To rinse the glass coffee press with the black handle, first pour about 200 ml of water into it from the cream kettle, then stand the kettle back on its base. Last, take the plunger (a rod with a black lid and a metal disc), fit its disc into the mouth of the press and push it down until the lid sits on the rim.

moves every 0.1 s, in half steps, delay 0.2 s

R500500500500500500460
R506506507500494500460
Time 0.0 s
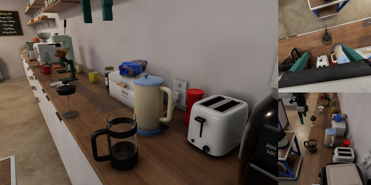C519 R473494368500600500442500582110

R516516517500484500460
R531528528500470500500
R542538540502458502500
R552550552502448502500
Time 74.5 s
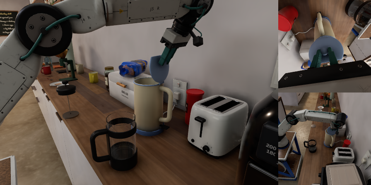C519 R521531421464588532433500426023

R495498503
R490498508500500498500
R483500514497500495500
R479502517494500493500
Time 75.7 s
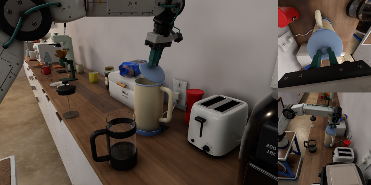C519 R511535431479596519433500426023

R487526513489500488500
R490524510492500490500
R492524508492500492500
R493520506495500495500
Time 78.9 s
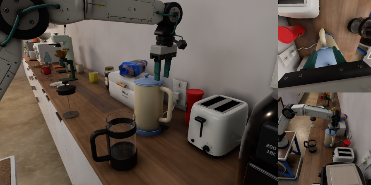C519 R521547421494600505433500426052

R495568503
R495548503
R497536503
R498528502
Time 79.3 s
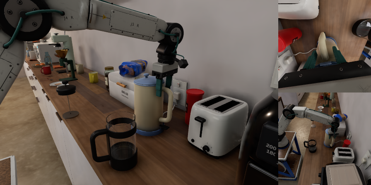C519 R522564421494600505433500426052

R498524500
R498514500
R500504500
hold
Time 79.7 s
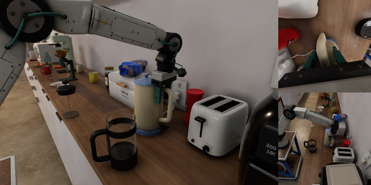C519 R521571422494600505433500426052

hold
R500500500500500498460
R500500500500500500460
R500500500500500500460
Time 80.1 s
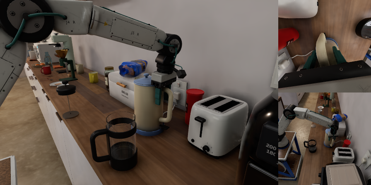C519 R521571422494600505433500426052

hold
R500500500500500500460
R500500500500500500480
hold
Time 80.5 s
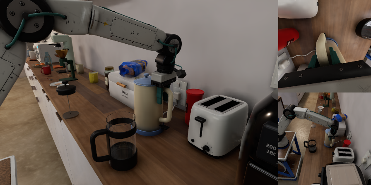C519 R521571422495600505433500426020

hold
hold
hold
hold
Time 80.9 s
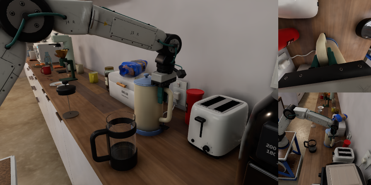C519 R521571422495600505433500426020

hold
R500488500
R500476500
R500462500
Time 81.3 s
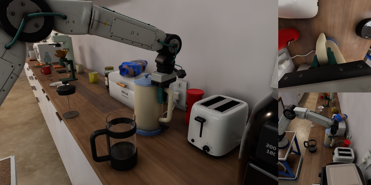C519 R521571422495600505433500426020

R498454500
R498452500
R498458500
R498476500
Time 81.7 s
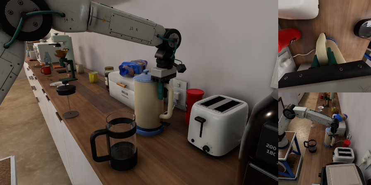C519 R521566421496600504433500426020

hold
hold
R498506500
R498522500505500505500
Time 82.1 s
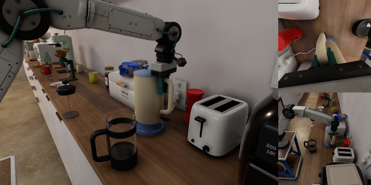C519 R521561421496600504433500426020

R498526500
R498520498
R498514500
R498510500
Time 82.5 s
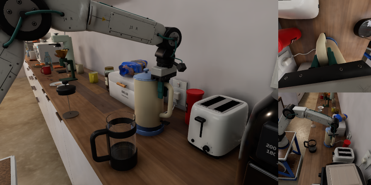C519 R521566421496600505433501426020

R498506500
R498504500
R498500500
R498496500503500503500
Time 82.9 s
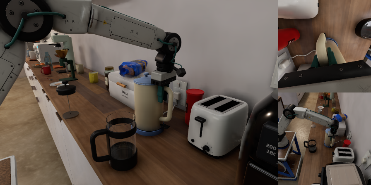C519 R521570422496600505433500426020

hold
hold
R498502500500500500536
hold
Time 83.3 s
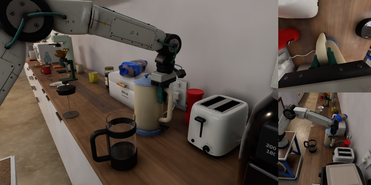C519 R521571422495600505433500426020

hold
hold
hold
hold
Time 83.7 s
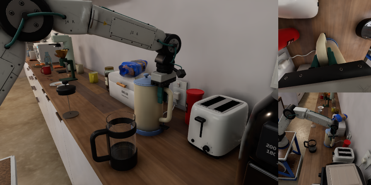C519 R521571422496600505433501426024

hold
hold
hold
R502482498500500500506
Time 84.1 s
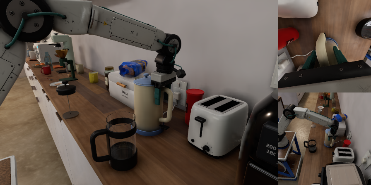C519 R521571422495600505433500426056

R503460497
R503438497
R503426497
R499406496
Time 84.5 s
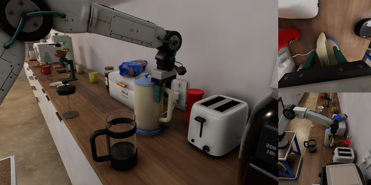C519 R521567421495600505433500426056

R490398502
R453414519
R417440534
R396456541498500498500
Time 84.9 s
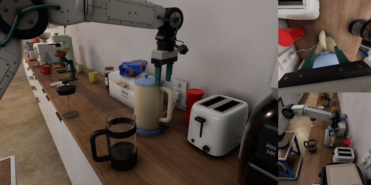C519 R521547421495600505433500426062

R393466544
R389474545
R389482545500500500500
R388488547500500498500
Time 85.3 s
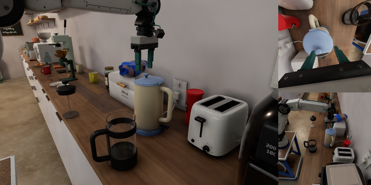C519 R500536430496600504433500426062

R389496545
R387500545498500500500
R388500547
R388504547498498500500
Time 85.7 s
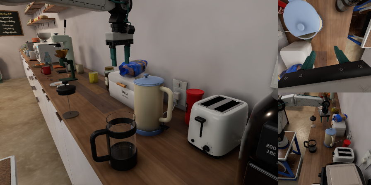C519 R475534440498600503433501426062

R387508545
R387512545500500500500
R389514545500500498500
R391522546
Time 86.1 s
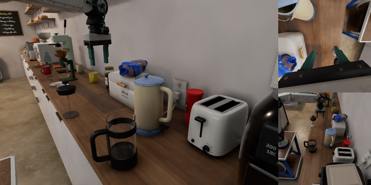C519 R450535450498600502434500425062

R391528546
R393534544500500500500
R398538541498500500500
R412536538
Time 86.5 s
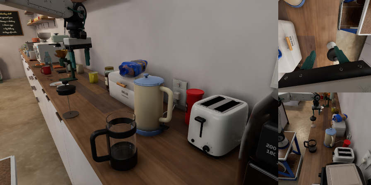C519 R429539459500600501434501425062

R425530533
R444522525500500500500
R464516514
R483508506
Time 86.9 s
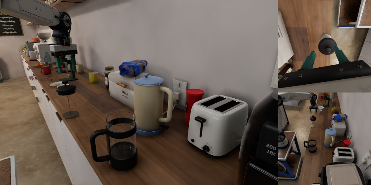C519 R406547468500600500433500425062

hold
hold
hold
hold
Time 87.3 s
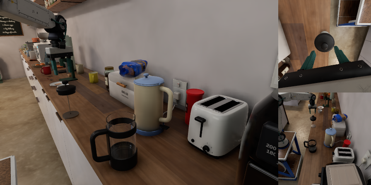C519 R401549470500600500433500425062

R500520502
R498540502
R498554502
R500558500
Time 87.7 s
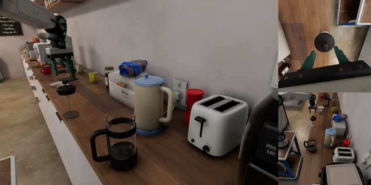C519 R401551470500600500433500425062

R500552500
R500538500
R500520500
hold
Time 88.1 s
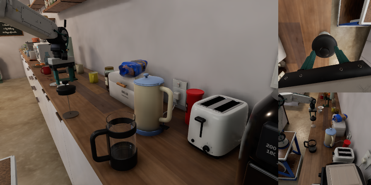C519 R401563471500600500433500425062

hold
hold
R500500500500500500460
R500500500500500500460
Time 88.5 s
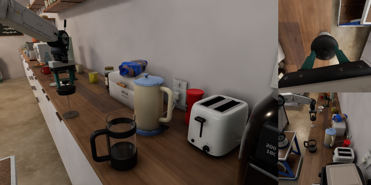C519 R401566471500600500433500425062

R500500500500500500460
hold
R500500500500500500468
hold
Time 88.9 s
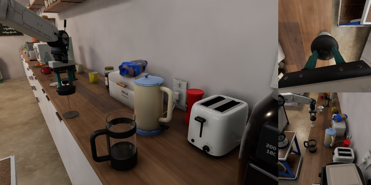C519 R401566471500600500433500425033

hold
hold
hold
hold
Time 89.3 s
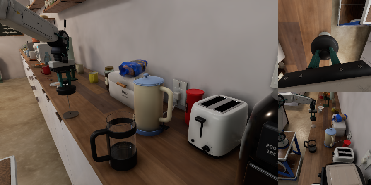C519 R401566471500600500433500425031

R502482498
R505462493
R515444482
R525434472
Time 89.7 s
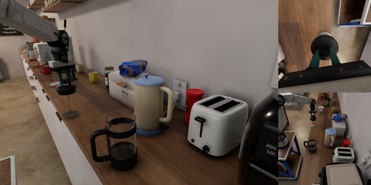C519 R401564471500600500433500425031

R536424459
R546420449
R551418442
R550416440
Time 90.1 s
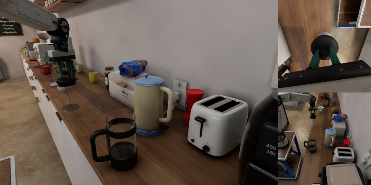C519 R406550465500600500434500425031

R551414442
R553416441
R555418441
R556424437
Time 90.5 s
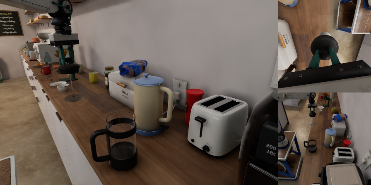C519 R417532452500600500433500425031

R562448429
R571472421
R574490416
R575498414
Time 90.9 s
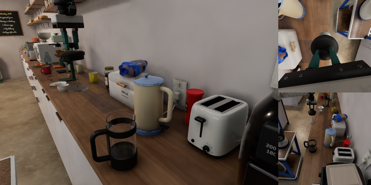C519 R430516437500600500434500425031

R575500414
R577500413
R577500413
R577500413
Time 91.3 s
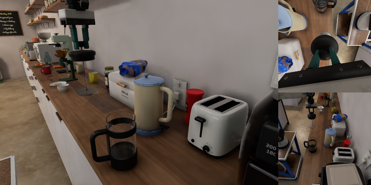C519 R446515419499600500434500425031

R576502416
R576502416
R572502419
R568502426
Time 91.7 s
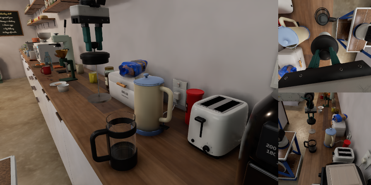C519 R463515400500600500433500425031

R556510439
R543518452
R532520466
R522518477
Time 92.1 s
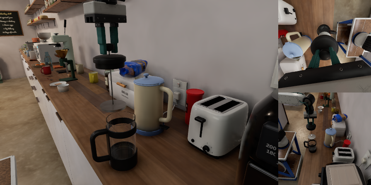C519 R477516384500600500433500425031

R512512487
hold
hold
hold
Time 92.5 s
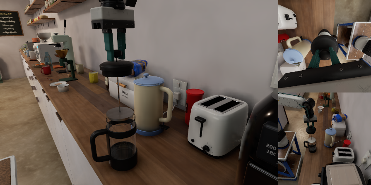C519 R482520378500600500433500425031

R498500502
R499504504
R501508504
R500510502
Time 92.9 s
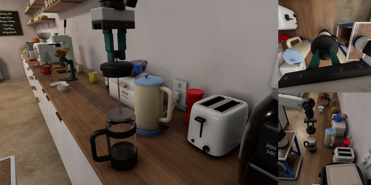C519 R482520378500600500433500425031

R500510500
R500510500
R500510500
R500508500
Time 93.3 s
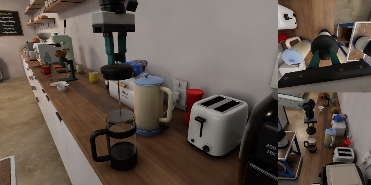C519 R482522379500600500433500425031

R500506500
hold
hold
hold
